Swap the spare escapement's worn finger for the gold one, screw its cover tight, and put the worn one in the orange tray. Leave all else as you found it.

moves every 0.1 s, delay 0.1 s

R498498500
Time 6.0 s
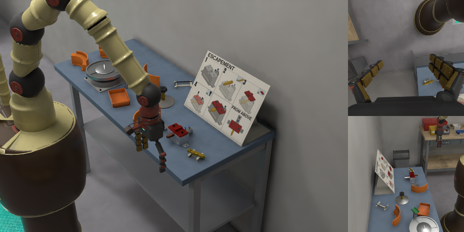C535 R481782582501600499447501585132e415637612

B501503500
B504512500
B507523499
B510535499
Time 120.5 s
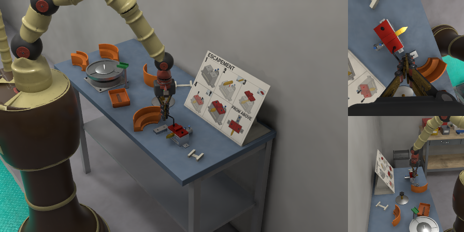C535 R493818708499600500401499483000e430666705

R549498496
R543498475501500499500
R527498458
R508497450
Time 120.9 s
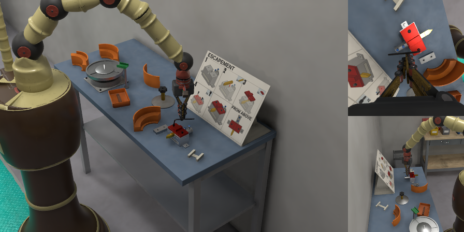C535 R512818699499600501401499483000e437674700

R484497453
R465497462
R451498482
R447498503
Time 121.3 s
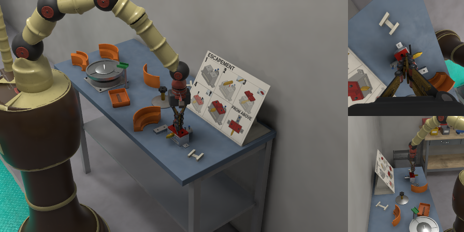C535 R500818683500600501401500483000e432669692

R455498526
R470499542
R492499550
R513500549
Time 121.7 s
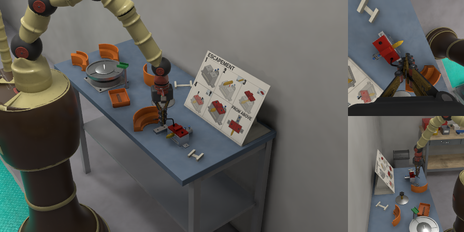C535 R487818699500600500401500483000e427663700

R533499536
R545499519
R549498496
R543498476
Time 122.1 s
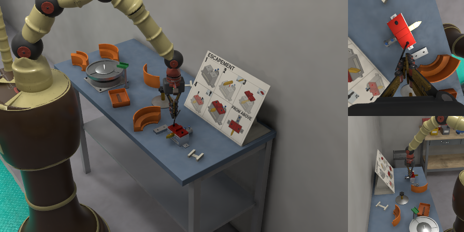C535 R507818706499600500401499483000e434671705

R527498458
R508498449
R483497452
R465496463
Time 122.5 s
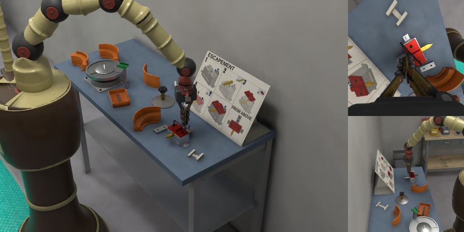C535 R507818686499600501401499483000e436674694

R451497484
R448498504
R455499526
R469499541
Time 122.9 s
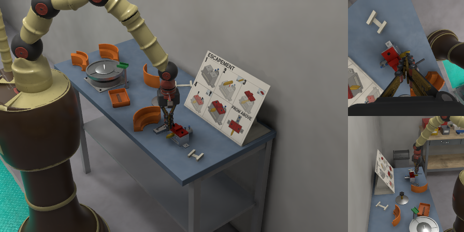C535 R488818691500600501401501483000e427665694

R492499549
R513499549
R533499537
R546499520
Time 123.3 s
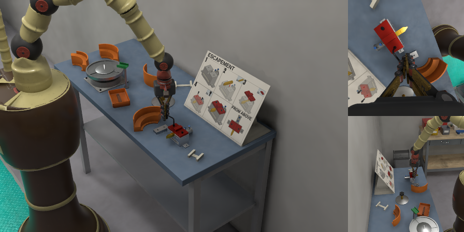C535 R496818709499600500401499483000e430666705

R549499496
R543498475
R527498458
R508497450
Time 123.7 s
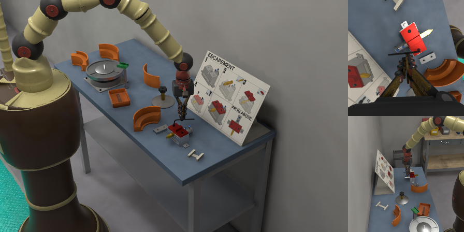C535 R512819697499600501401499483000e437675700

R483498453
R464497463
R451498483
R448498503
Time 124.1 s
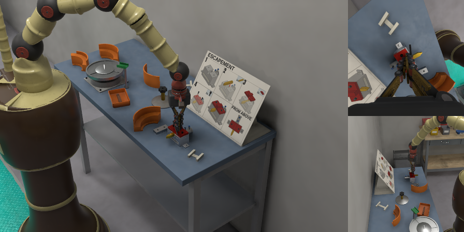C535 R497819684500600501401500483000e432669692

R456498526
R470498542
R492499550
R512500548
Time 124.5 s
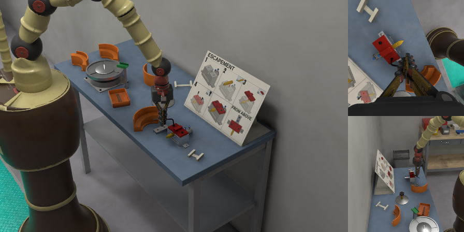C535 R488818702500600500401500483000e427664700

R533499536
R546499519
R549498496
R543498476
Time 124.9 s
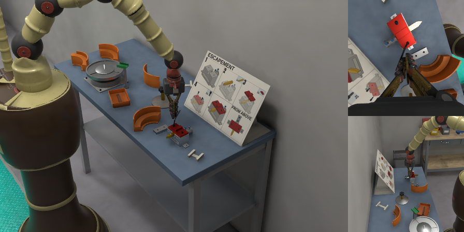C535 R504819708499600500401499483000e434672705

R527498458
R507498449
R483497452
R464497463
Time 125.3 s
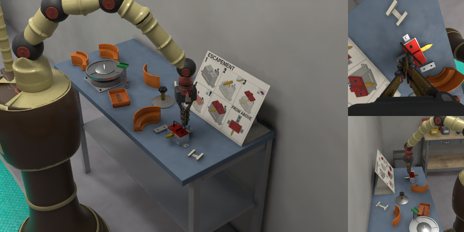C535 R507819686499600501401499483000e436674694

R451498484
R448498504
R456498526
R469499541
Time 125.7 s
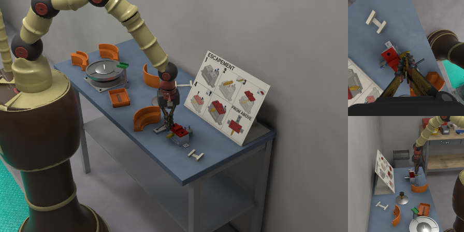C535 R489819688500600501401501483000e427665694

R487499545
R502499540
R512499529
R514499520
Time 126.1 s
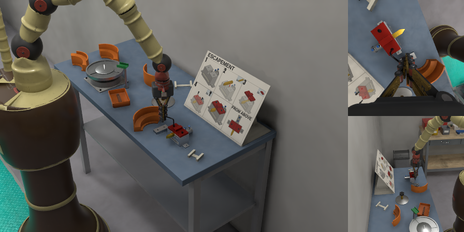C535 R489819705500600500401500483000e427665704

R512498512
R510497507
R504498504
hold
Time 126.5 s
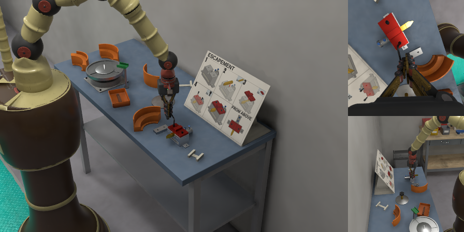C535 R493819709499600501401499483000e429667706

hold
hold
R499498500
hold
hold
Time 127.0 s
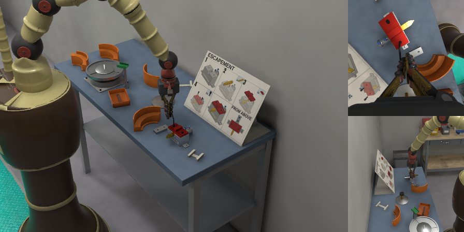C535 R493819709500600501401500483000e429667706

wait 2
R499488500500500500518
R501481498498500500500
R508486493491502498500
R513499490485504498500
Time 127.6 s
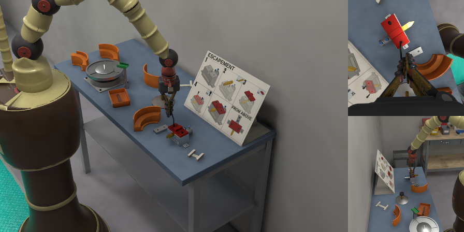C535 R494814708500600498401500484000e428664707

R512508493488503498500
R505512498495501499490
R499508499
hold
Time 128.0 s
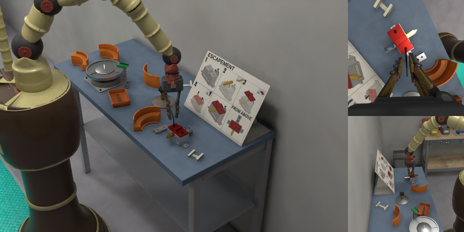C535 R498818706501599485401499487018e431669710

hold
hold
hold
hold
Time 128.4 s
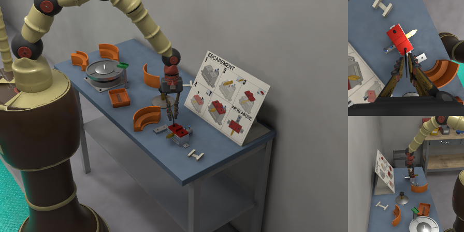C535 R498818705502599485401500487005e431669710

hold
hold
hold
hold
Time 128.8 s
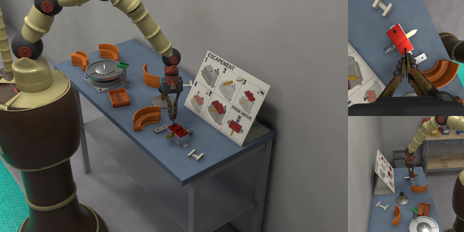C535 R498818705502599485401500487004e431669710

hold
R499497498506500500500
R499495496512500501500
R500496496511500501500
R500497498506503500500
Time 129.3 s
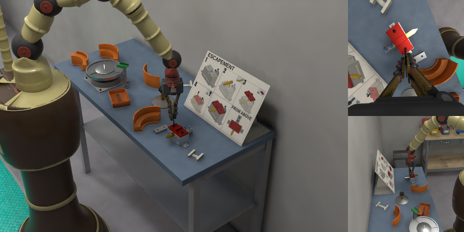C535 R498818704500600499401500488004e431668704

R504498499502520500500
R509498499500537500500
R510499498499545500500
R510499496499547500500
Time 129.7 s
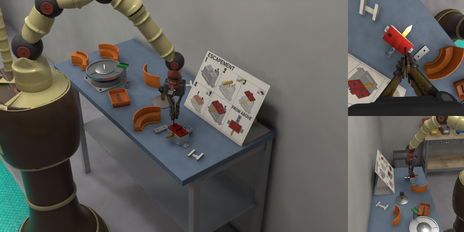C535 R502817704500600500405500532004e433669703

R509498493499547500500
R508498492499547499500
R506498490499547499500
R504498489499548499500
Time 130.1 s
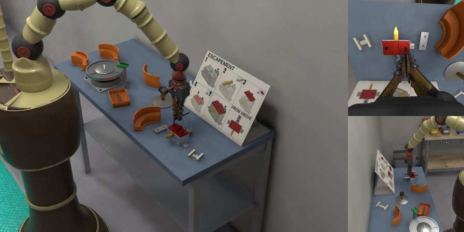C535 R506817700499600500456499590004e434671701

R503498488499548500500
R501498488499548500500
R499498488498548500500
R497499488498549501500
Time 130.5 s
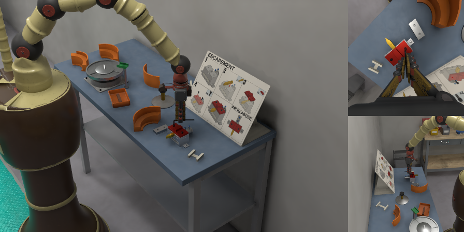C535 R506817695500600500523500597004e435672698

R494499488499549501500
R493499489499546501500
R494499492499530501500
R496499496500513501500
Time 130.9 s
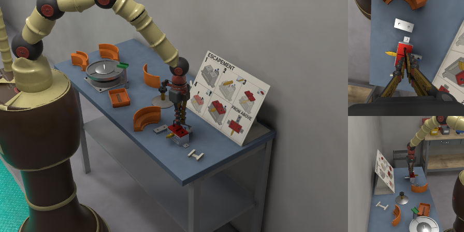C535 R505817692500600500566500575006e434671696

R497499497500505500500
hold
hold
R500499501499488501500
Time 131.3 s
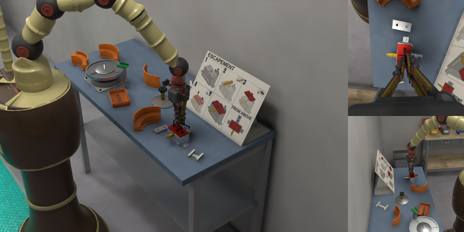C535 R505817692500600501567499574006e434671696

R502499503500476501510
R502499504500481500508
hold
hold
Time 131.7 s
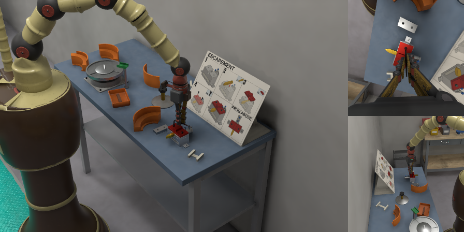C535 R506818692499600500548500588012e435672697

hold
hold
R498498500502500499500
R499498500510500494500
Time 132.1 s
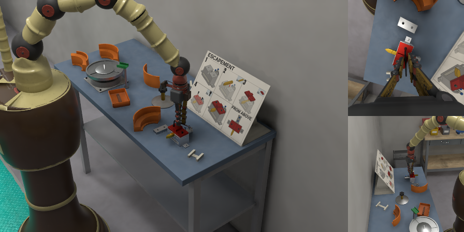C535 R506818693500600501548499588014e434671697

R499499498519501489500
R499498495524502486500
R500499494525503485500
R501500496526504485500
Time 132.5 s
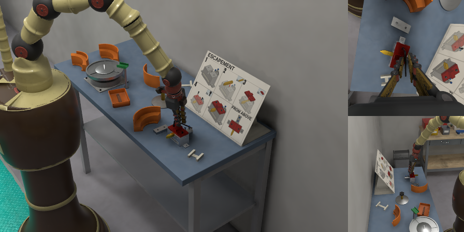C535 R506818691517594531547465581014e429672684

R500500498527505483500
R500500498528506479500
R500499497529507478500
R499500496528507479486
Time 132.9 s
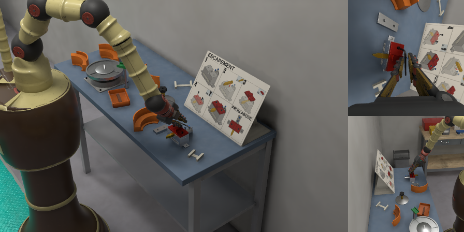C535 R506819690545562564536422551014e425684670

R500499496518505486500
hold
R500497501501501498500
hold
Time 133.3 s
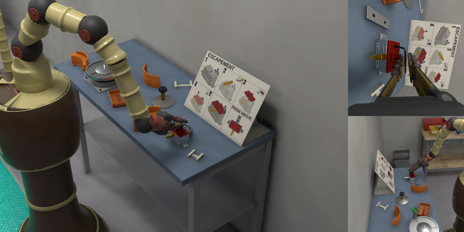C535 R506819690552551569530414541005e424693665

hold
hold
hold
hold
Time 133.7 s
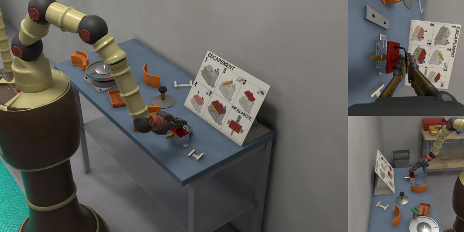C535 R506819690552551569530414541004e424693664

hold
R497497500499500499500
R497494500498500497500
R497485501498500495500
R497474502498499495500
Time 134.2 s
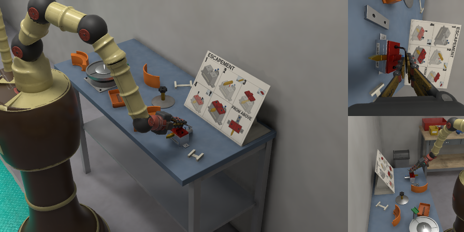C535 R506818690554550567528414542004e422691665

R496464507498496498500
R497461517500492503500
R496473539500482511500
R493490560499473517500
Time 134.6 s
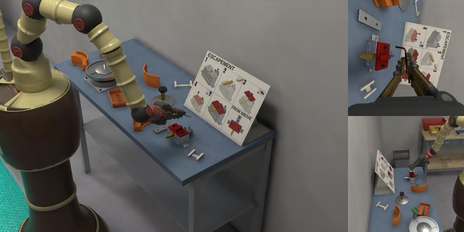C535 R504803698543553573524415547004e421680670

R492499570495470520500
R492500571490471521500
R490499570485473520500
R488499569480475517500
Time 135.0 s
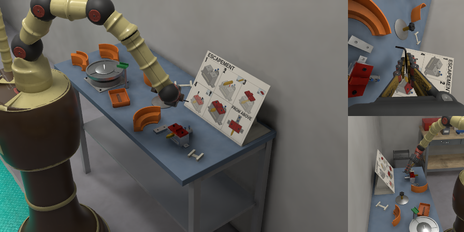C535 R502804727493569572524431568004e434680689

R489498568476478513500
R491498568473481510500
R492499567471484505500
R493500567469486500500
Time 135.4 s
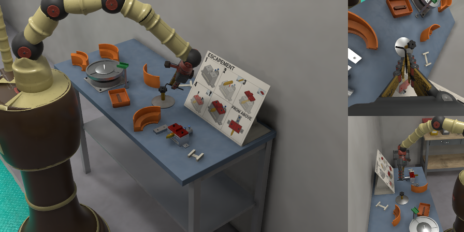C535 R498804753467585540512461591004e438681718

R496499567469488493500
R499499566470490488500
R506499566473492482500
R513499564476492478500
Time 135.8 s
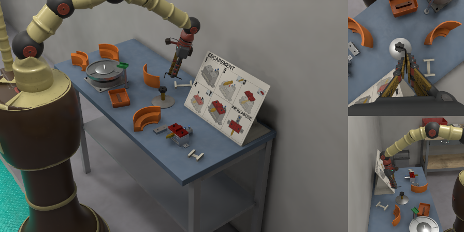C535 R498804781474596493494505600004e433686749

R517501560480493474500
R519506552485494473500
R515514539491495479500
R510523524495497486500
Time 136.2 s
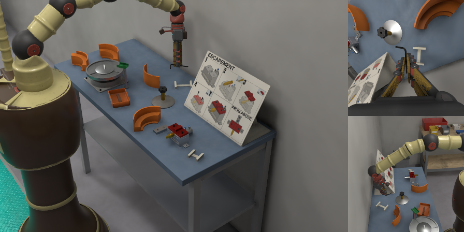C535 R506807809513593465493536593004e425697770

R506529511
R503532503
R501534499501499500500
R499534497
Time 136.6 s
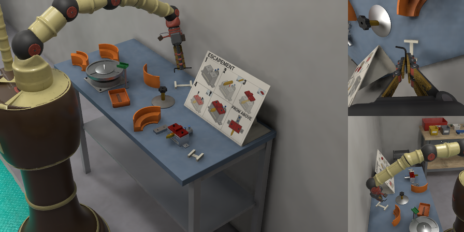C535 R508819813519591463494538592004e425709774

R498528497
R498520498
R499509498
hold
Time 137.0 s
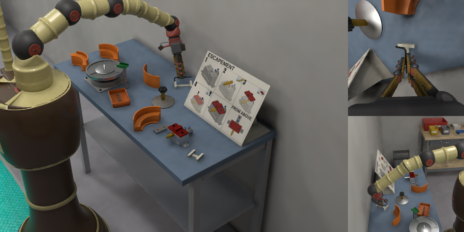C535 R508830813519591464494538592004e426716775

R499498497
hold
hold
hold
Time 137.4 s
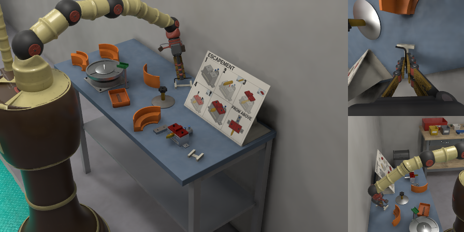C535 R508831812519591464494538592004e426716775

R499498498
R500498496
Re499516498
hold
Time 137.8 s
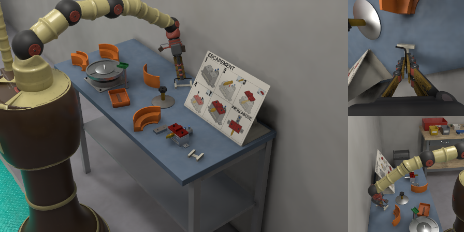C535 R508831812519591464494538592004e426716775

hold
hold
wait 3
R499503498500500499500
R500508499
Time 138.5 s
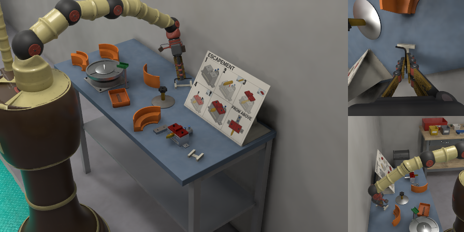C535 R508831812519591464494538592004e426717775

R500510499501500499500
R500507499
R500504498
R499503498
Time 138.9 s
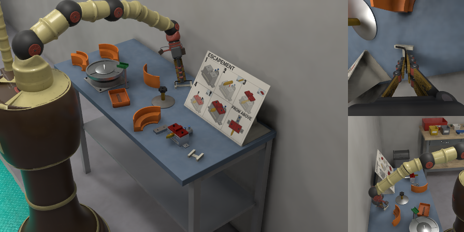C535 R509835812520591464494537593004e426720775

Re501520501
hold
hold
R499499498
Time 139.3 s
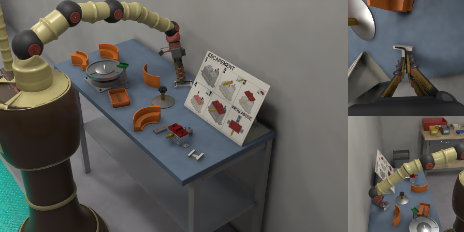C535 R509836812520591464494538593004e426722775

R499499498500500500510
R499498498500500500508
hold
hold
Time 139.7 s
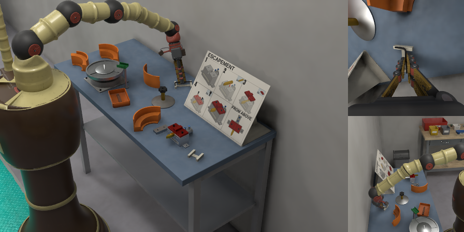C535 R509836812520591464494538592007e426722775

hold
hold
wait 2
R499497499
R497489502
